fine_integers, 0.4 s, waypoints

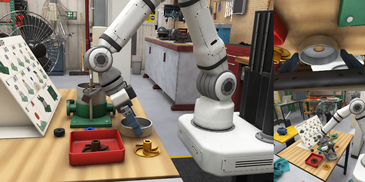R 399 145 29, -50 0 -87, 0 -100 0, 110. Camera 516 869 319, -16 -96 -25, -99 15 3
39947,14505,2881,-30337,11,8099,10998

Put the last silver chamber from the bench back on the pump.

39967,14513,2834,-30345,3,8088,6832
